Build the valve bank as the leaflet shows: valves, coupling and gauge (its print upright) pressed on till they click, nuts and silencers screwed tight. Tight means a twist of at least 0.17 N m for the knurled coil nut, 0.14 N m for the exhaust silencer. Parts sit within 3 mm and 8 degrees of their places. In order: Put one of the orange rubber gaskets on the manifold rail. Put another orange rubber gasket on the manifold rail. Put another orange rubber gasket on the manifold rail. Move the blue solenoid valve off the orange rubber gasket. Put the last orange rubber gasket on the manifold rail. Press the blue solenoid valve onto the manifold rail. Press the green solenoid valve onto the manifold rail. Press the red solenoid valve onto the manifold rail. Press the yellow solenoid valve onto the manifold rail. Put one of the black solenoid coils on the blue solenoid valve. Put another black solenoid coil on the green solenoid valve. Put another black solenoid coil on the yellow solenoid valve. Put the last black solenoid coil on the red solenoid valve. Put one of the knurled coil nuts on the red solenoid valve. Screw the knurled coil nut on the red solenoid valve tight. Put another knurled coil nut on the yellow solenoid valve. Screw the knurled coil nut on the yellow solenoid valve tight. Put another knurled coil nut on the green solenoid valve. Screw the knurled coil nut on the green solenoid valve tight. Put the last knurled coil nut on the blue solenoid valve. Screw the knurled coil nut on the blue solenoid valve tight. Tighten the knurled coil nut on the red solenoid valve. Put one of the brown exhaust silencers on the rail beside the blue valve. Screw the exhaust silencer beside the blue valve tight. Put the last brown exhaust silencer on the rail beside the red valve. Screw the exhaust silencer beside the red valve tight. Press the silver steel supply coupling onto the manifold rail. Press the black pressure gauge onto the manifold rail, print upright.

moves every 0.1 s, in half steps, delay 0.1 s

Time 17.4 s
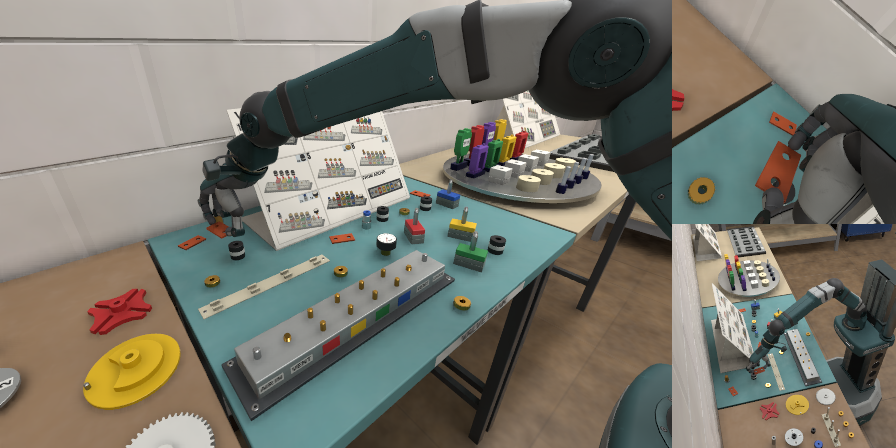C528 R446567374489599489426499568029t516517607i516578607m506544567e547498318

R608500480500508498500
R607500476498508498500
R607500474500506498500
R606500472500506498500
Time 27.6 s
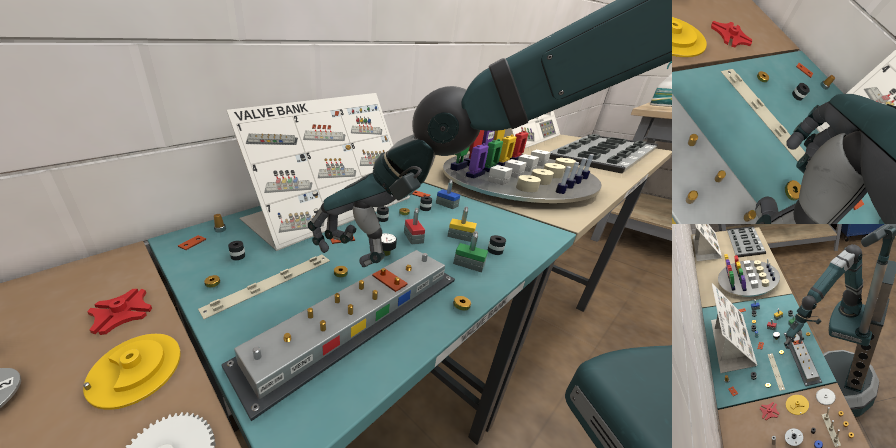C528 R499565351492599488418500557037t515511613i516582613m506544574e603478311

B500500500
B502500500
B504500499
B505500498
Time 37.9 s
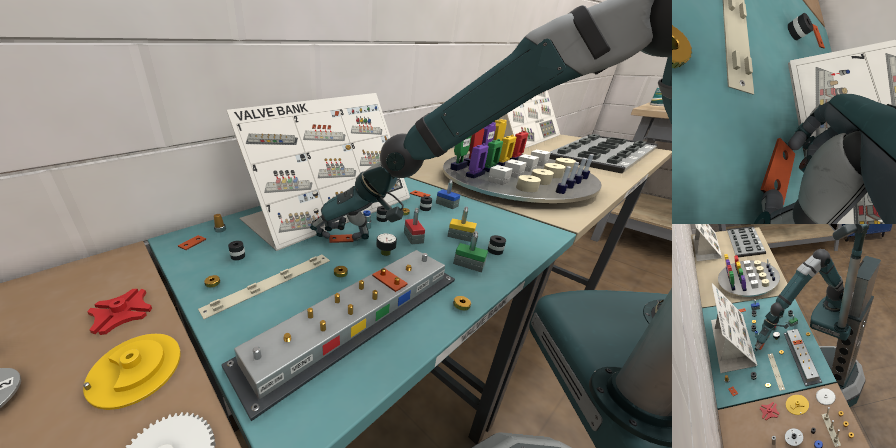C528 R499587399504597523402500520030t515516607i516578607m506544567e590487349

R503504504479530506500
R503504504479530506500
R503504504479530508500
R503504504481530508500
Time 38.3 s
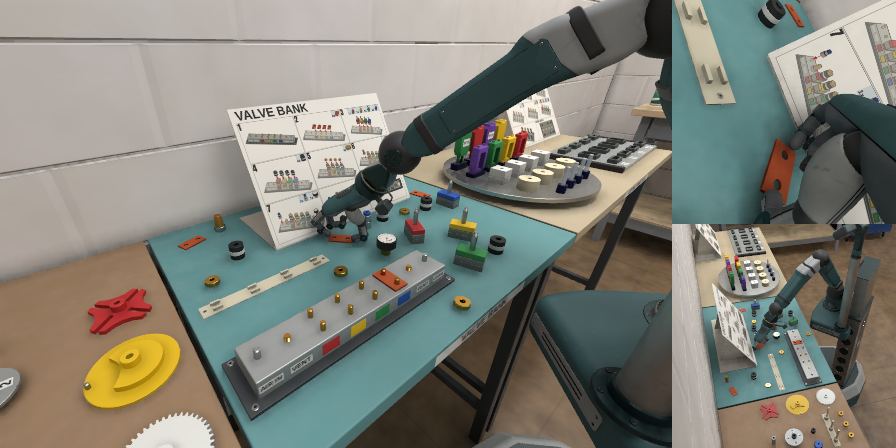C528 R499587398503600508408499539030t516516607i516578607m506544567e590487350

R505504503481530508500
R505504503482530510500
R505506503482528510500
R502508502489518506500
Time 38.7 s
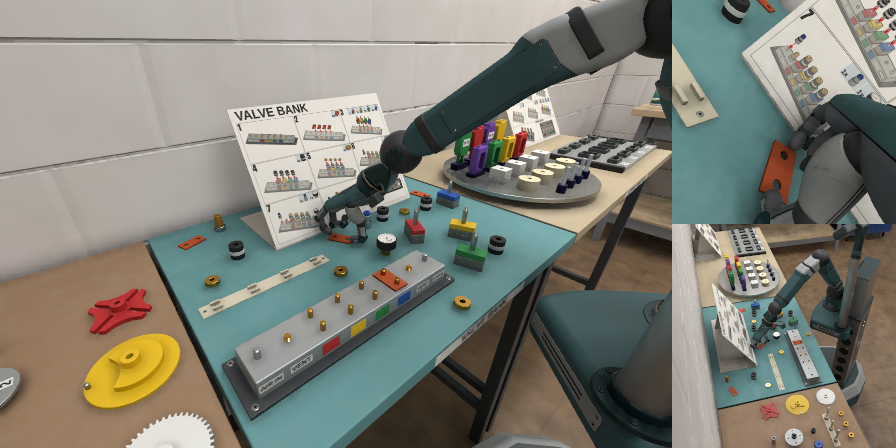C528 R499587398497600497416499555030t516516608i516578606m506544567e590487350

R502508502495508503500
R502506502
R502500502
R502494502
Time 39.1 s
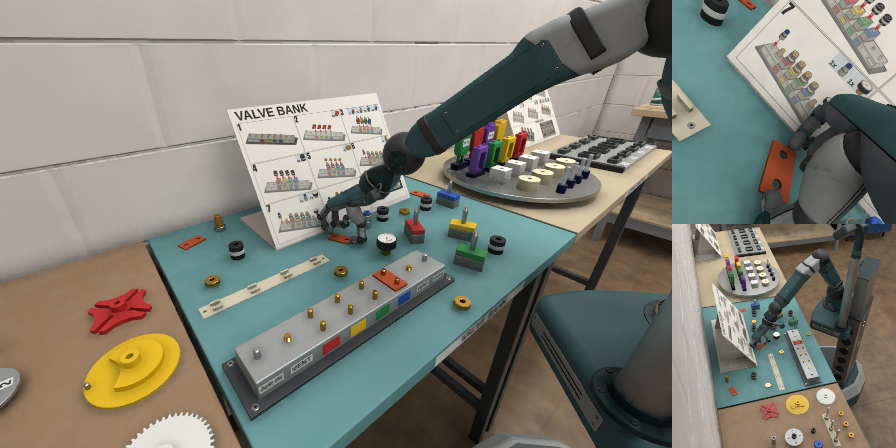C528 R499587398493599493421499562030t516516607i516577606m506544567e591487350

R502484502
R500468500
R500452500t500503499i500497500
R500436500
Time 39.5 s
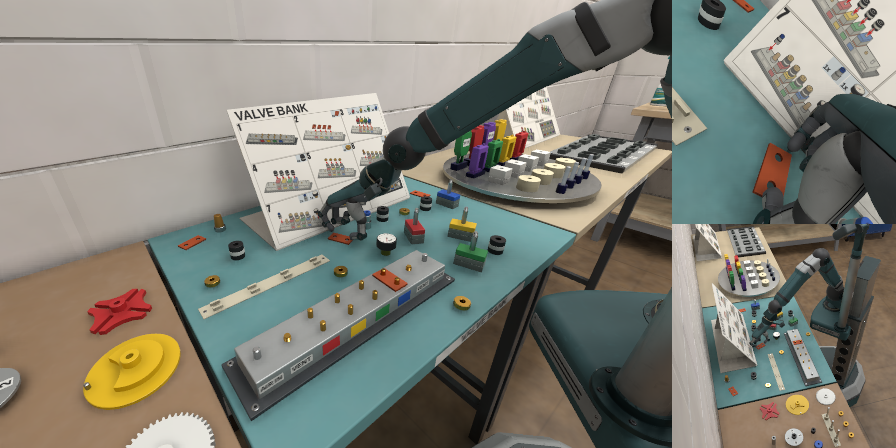C528 R499583398493599492421500562027t516518607i516575607m506544567e593485349

R502438500t501504500i501496501m500500508
R500462500i500496501
Rt501503500i501496501
Ri500495500
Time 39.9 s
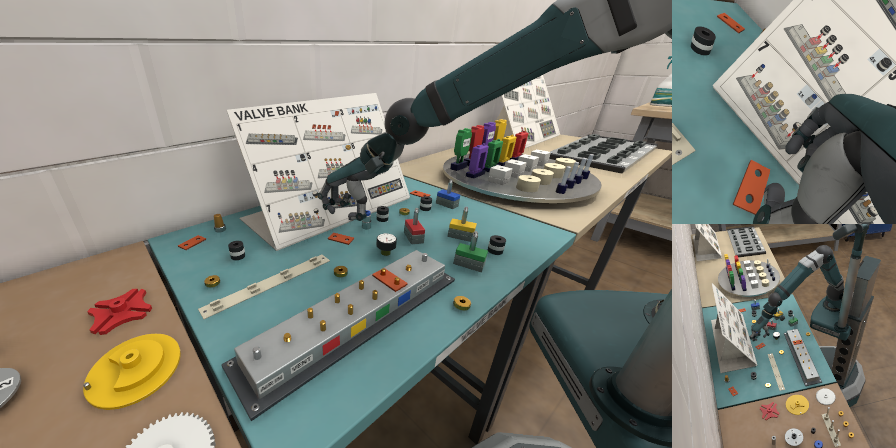C528 R499573398493599492421500562020t517522607i517571608m506543574e596484347

Rt500503500i500495500
Rt500503500i500495500
Rt500503500i500495500
Rt501503500i501495500
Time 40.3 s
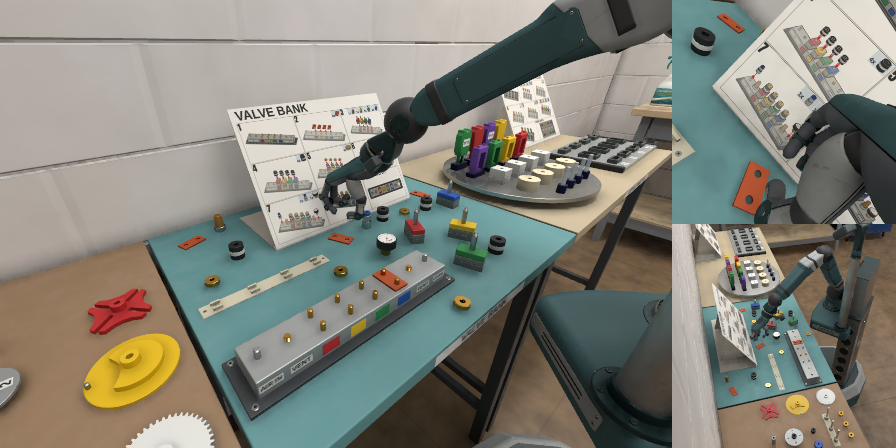C528 R499573399494599492421500562014t517525607i517565608m506544574e596484347

Rt501503500i501495500
Ri500497500
R500502500504496499500t499489501i498517499
R500508498507488496500t496484507i497522506
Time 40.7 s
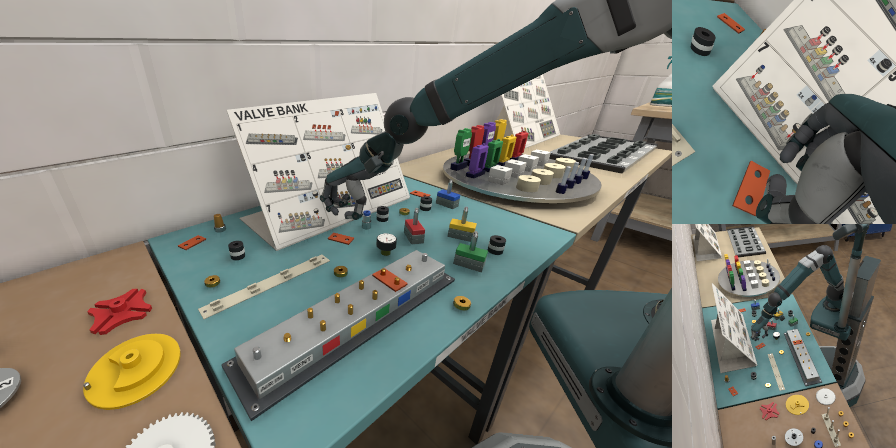C528 R499573399494600492421500562009t518528607i518561608m506544574e596484347

R497516496511482494500
R497520496512478491500t497491504i499509505
R497522496514476491500
R497522496514476491500
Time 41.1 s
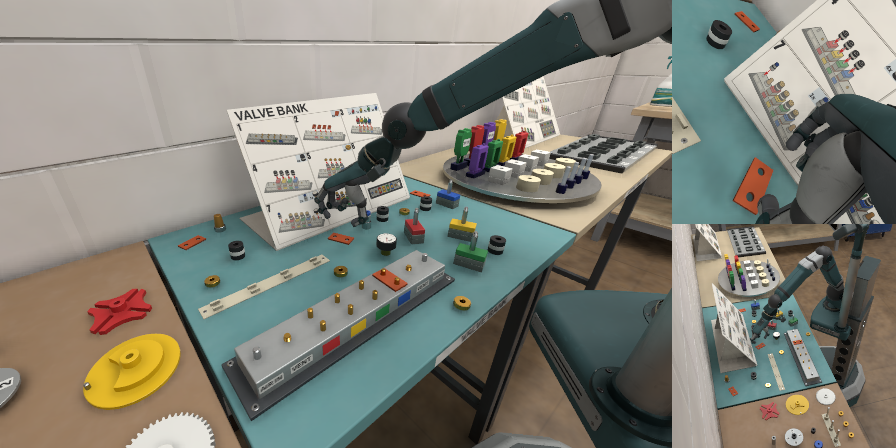C528 R498576398498600499415499553035t514513613i515582614m506544575e595484347

R499522496511480492500t501499500
R500516498507488494500
R500512500504492497500
R500508500502496500500
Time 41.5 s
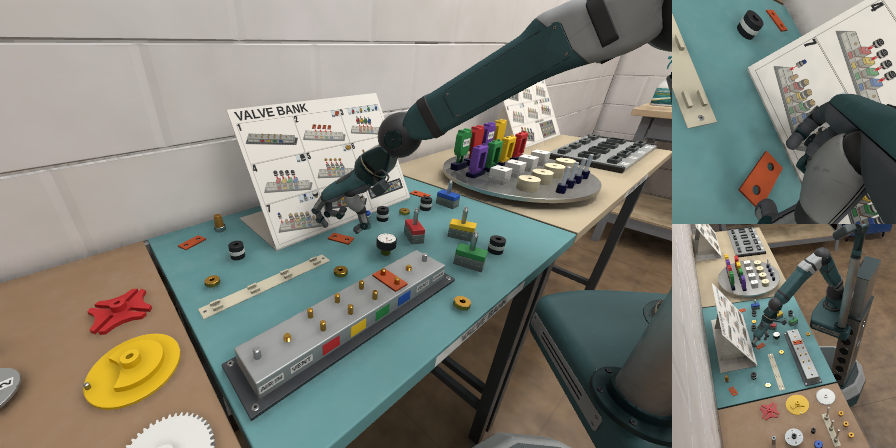C528 R498580398503600507408500540038t515510613i515583615m506544575e592486348

R500506500
hold
R500502500500500500500
R500500500
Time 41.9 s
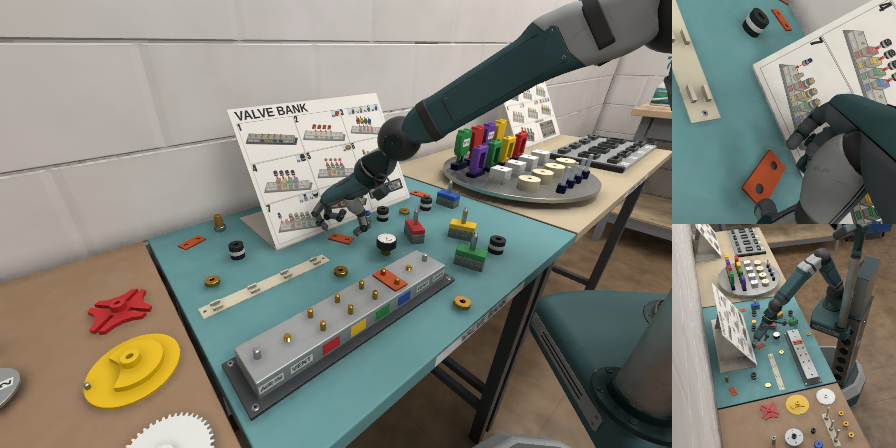C528 R498581398504600508408500539038t515510613i515583615m506544575e592486348

hold
R500506500
R500518500
R500524500
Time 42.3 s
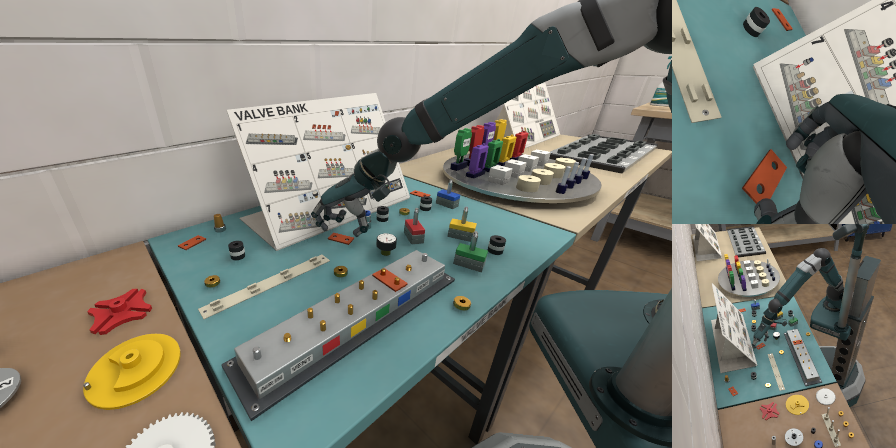C528 R498582398504600508408500539038t515510613i515583615m506544575e592486348

R502522500
R502514502
hold
hold
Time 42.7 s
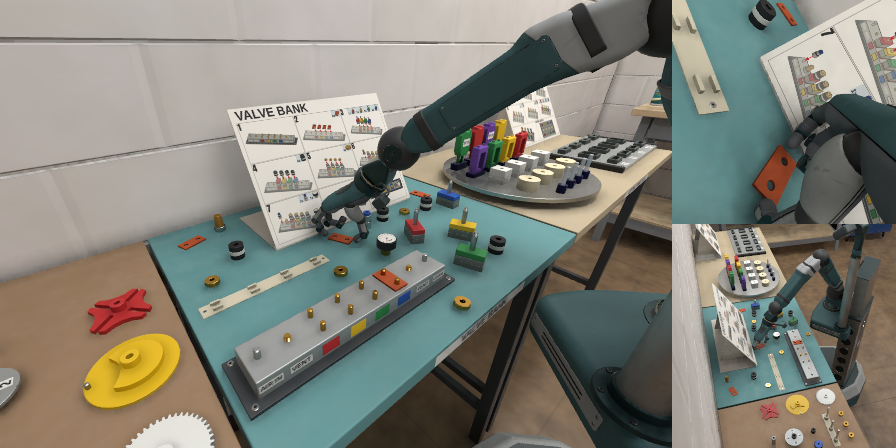C528 R498586398503600508408500539038t515510613i515583614m506544575e590487349

Rt501501500i500499499
R502512502t501506493i500495493
R502518502
R500514502t501504495i501496496
Ri501495499
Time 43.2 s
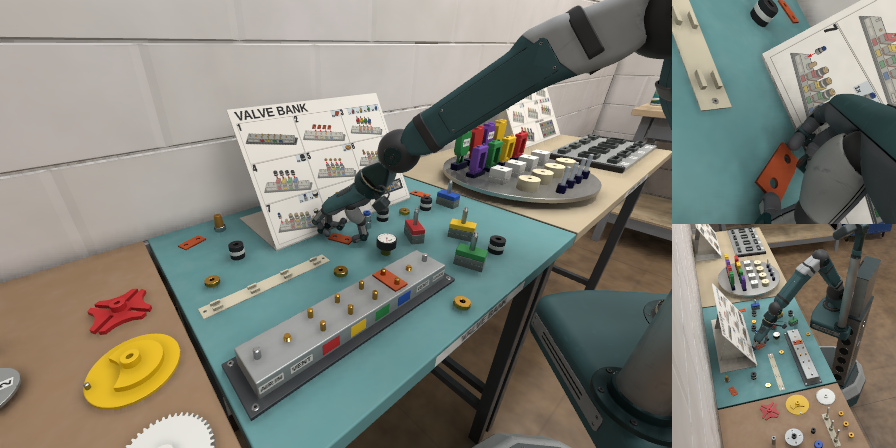C528 R498588398503600508408500539030t516516607i516578607m506544575e590488350

R500504500t500501500i500498500m500500499
Rt500503500i500497500m500500497
hold
Rm500500497
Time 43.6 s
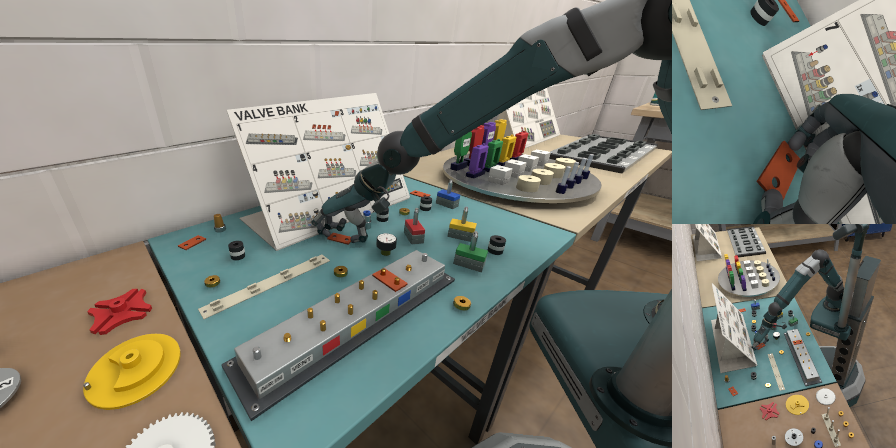C528 R498588398503600508408500539030t516516607i516578607m506544573e589488350

Rm500500497
Rm500500497
R500504500498502500500
R500504502493512504500m500500497
R500502502485522507500
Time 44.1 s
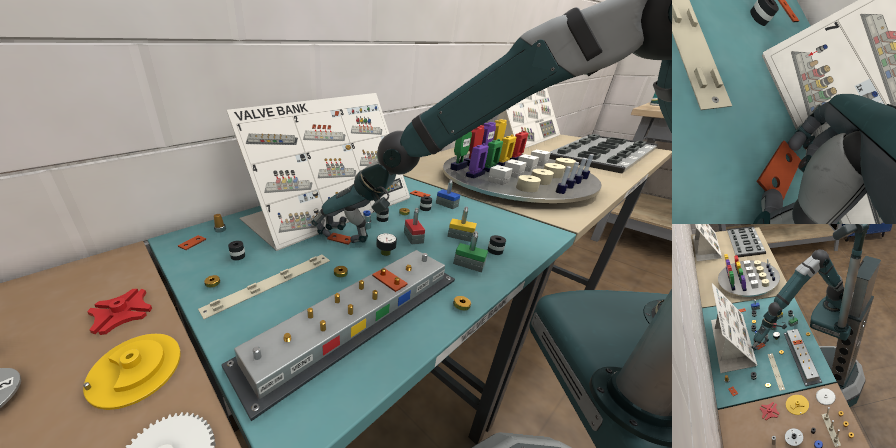C528 R498588398503600508408500539030t516516607i516578607m506544569e589488350

R502502502482530510500
R502502502482530510500
R502504502489518506500
R500506502494508501500
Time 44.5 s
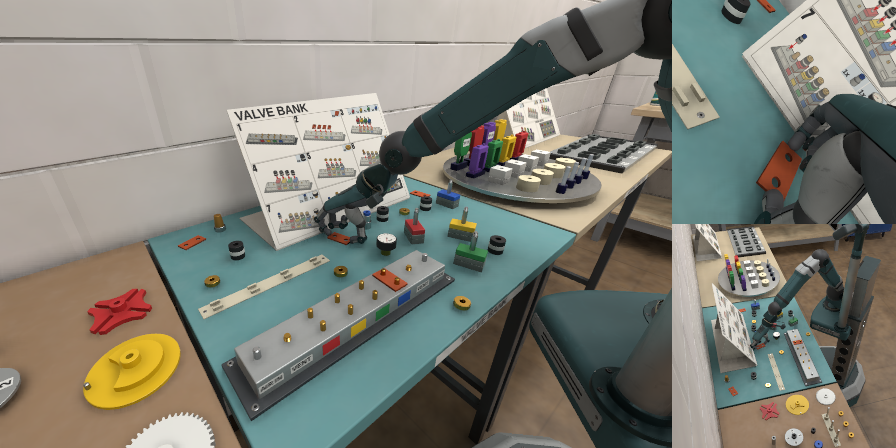C528 R498587398497600496417500556030t515516607i516578608m506544566e590487350

R500504502498502500500
R500500502
R502492502
R502482502
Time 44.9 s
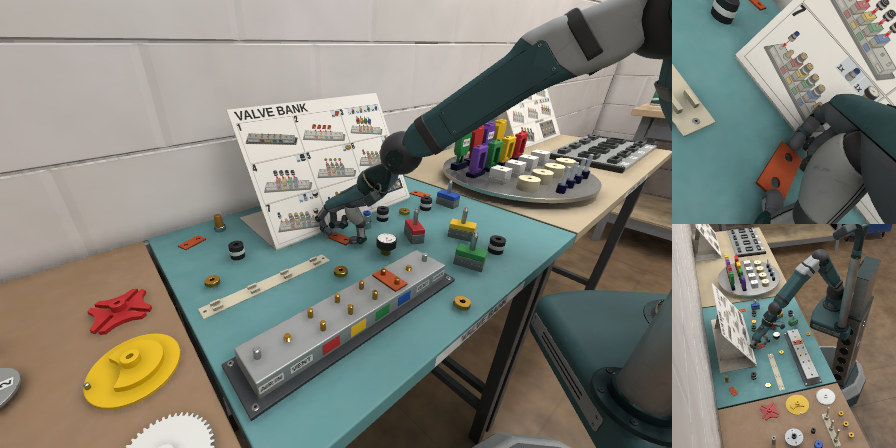C528 R498587398496600495418500558030t516516607i516578608m506544566e590487350

R507466503500502500500t501504499i501496499
R515450505
R525434511500504500500
R533426513500506500500i500496499
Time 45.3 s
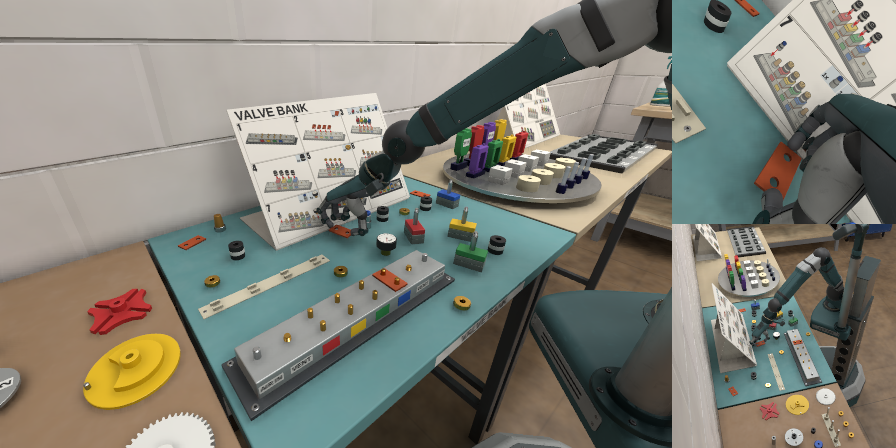C528 R500580399496600495419500558029t516517607i516578608m506544566e596484348

R533430513500506500500
R527444511500504498500
R516468507
hold
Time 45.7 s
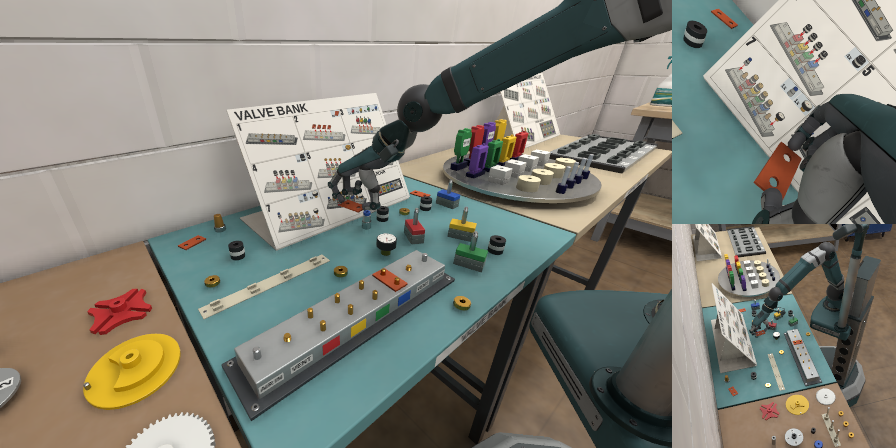C528 R506567401496600495421500561029t517517607i516578608m506544566e602481345

hold
R500500502
hold
hold
B497500499
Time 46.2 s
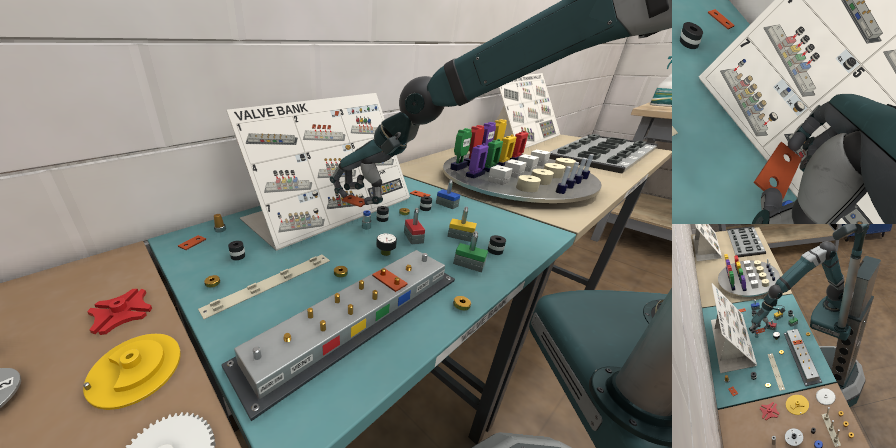C528 R507566402496600495421500561029t517517607i516578608m506544566e602481345

B490500497
B478500493
B466500489
B455501486
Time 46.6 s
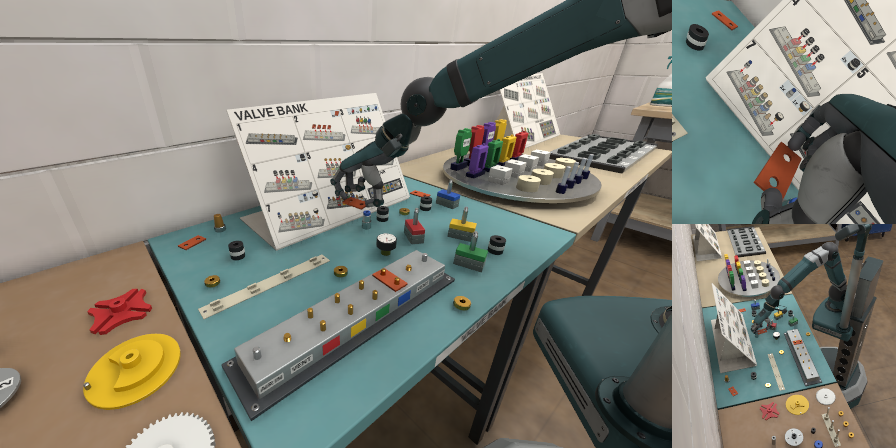C528 R507566396496600495422500563029t517517607i516578608m506544566e602481337

B446501483
B439501481
B434501480
B431501478
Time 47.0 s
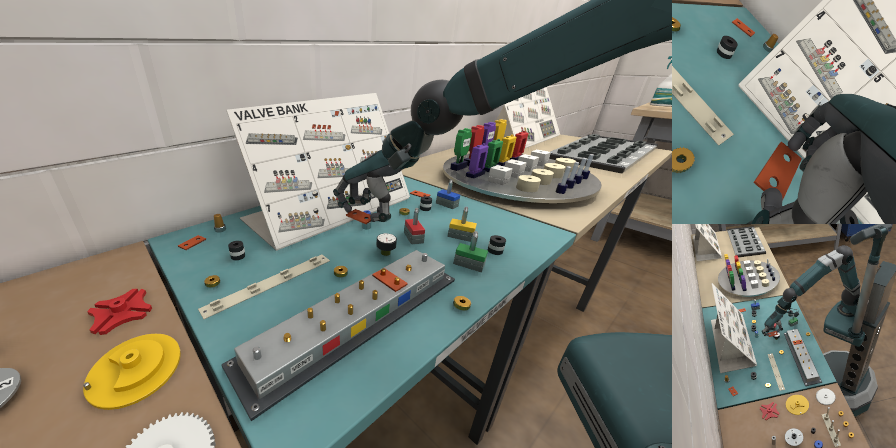C528 R508566381496600495425500566029t517517607i516578608m506544566e600481321

Rt499504499 B430502478
B431502478
B435501480
B441501483
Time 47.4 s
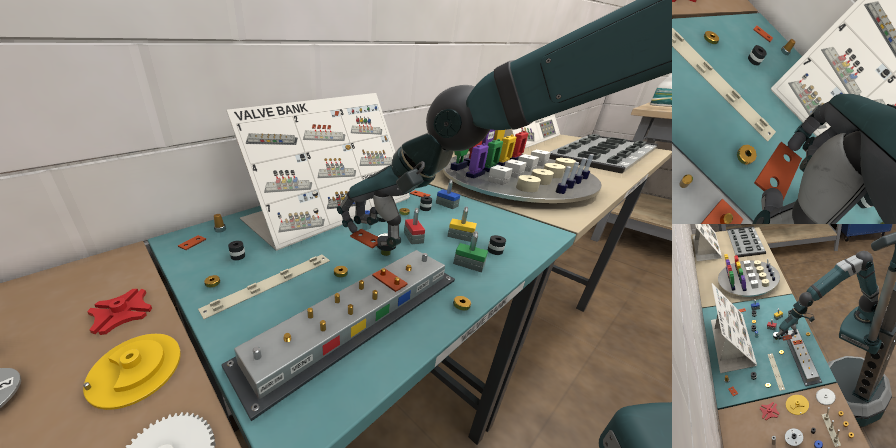C528 R508566358496600496430500571029t516517607i516578608m506544566e596481289

B448501484
B458501486
B469500491
B480500495
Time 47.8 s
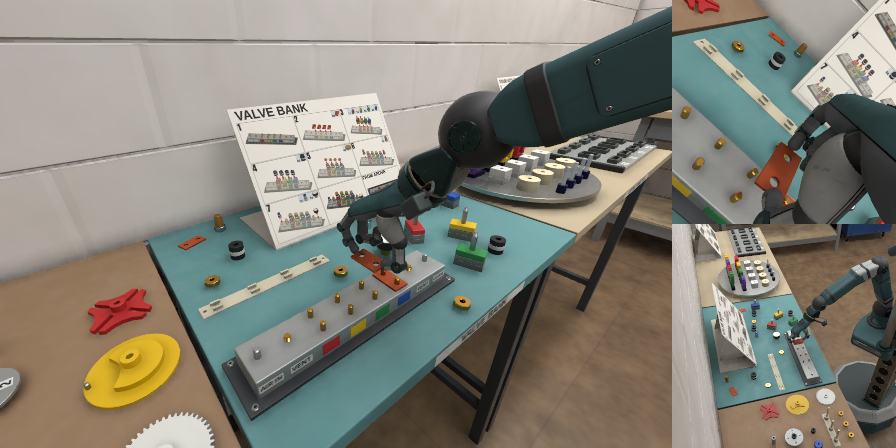C528 R508566345496600496433500574029t516517607i516578608m506544566e592481272

hold
hold
R500500502
hold
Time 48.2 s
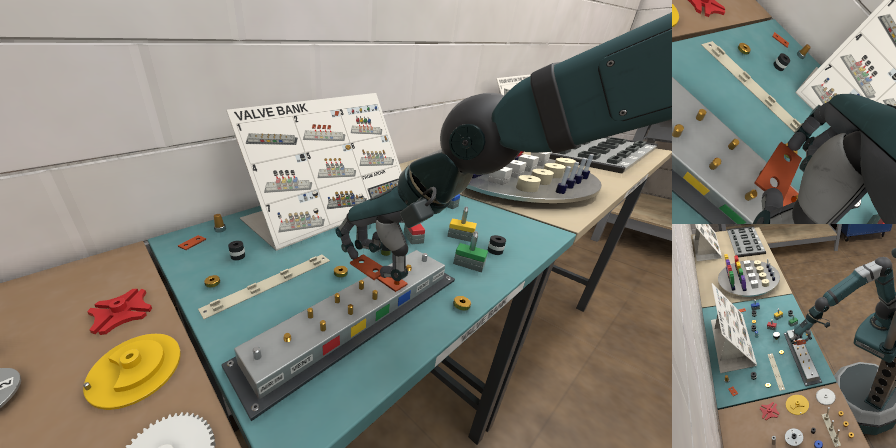C528 R508566343496600496433500574029t516517607i516578608m506544566e592481270

hold
hold
hold
hold
R500514500
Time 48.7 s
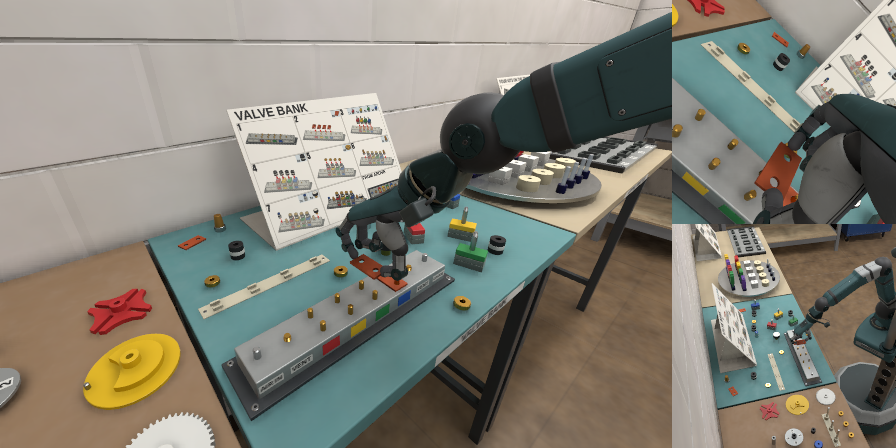C528 R507566343496600496433500574029t516517607i516578608m506544566e592481270

R500526500
R500526500
R500516500
hold
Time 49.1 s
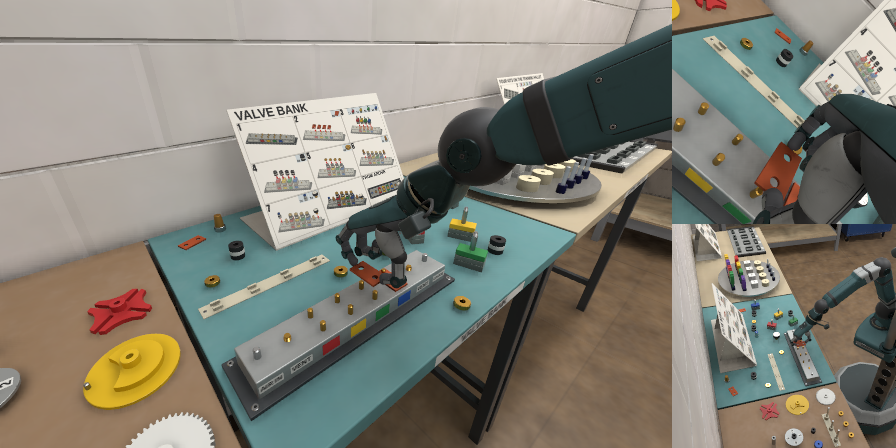C528 R507570343496600496433500574029t516517607i516578608m506544566e591482271

R500502500
hold
hold
R502510500
R502520500
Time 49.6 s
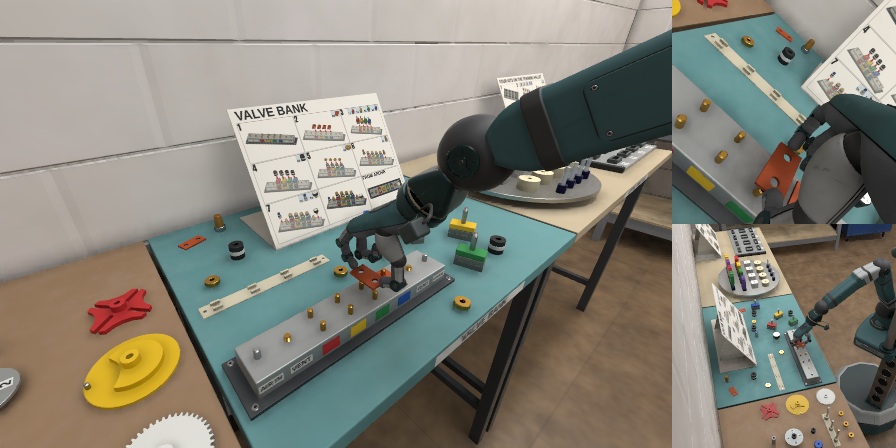C528 R507571343496600496433500574029t516517607i516578608m506544566e590482272

R502522500
R500516500
R500514500
R500516500
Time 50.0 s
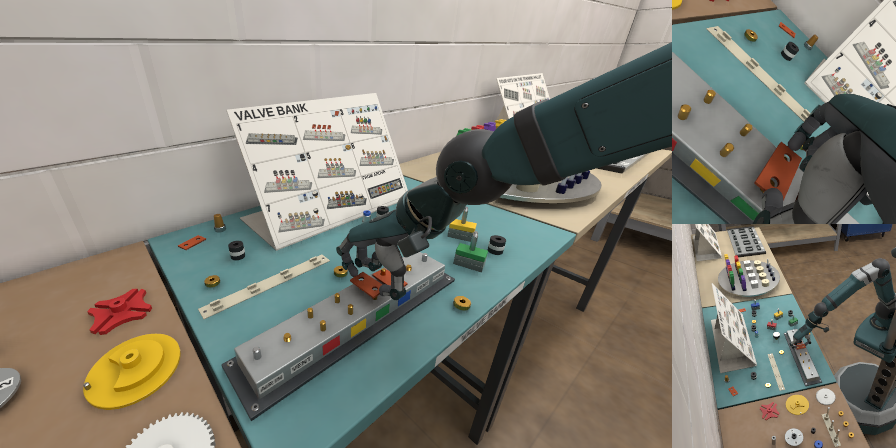C528 R508575343496600496433500574029t516517607i516578608m506544566e590482272

R502518500
R500522500
hold
hold
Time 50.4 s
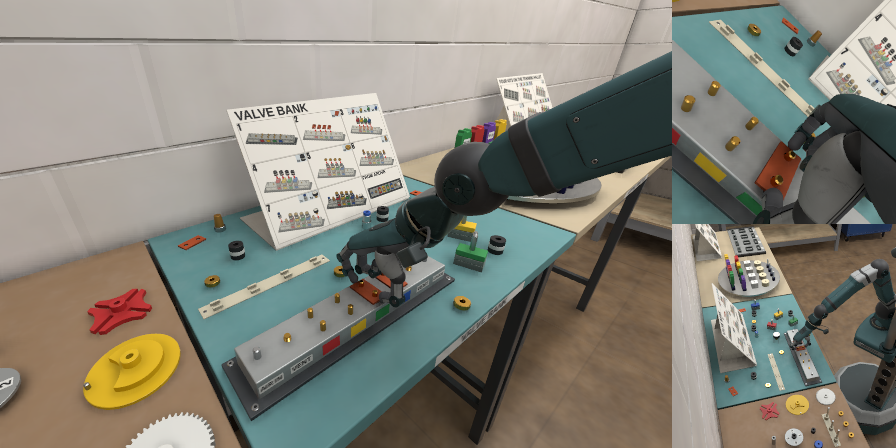C528 R508578343496600495433501574029t516517607i516578607m506544566e589483273

hold
hold
Rt500502499i501498499
R500498500t500500499i500499500
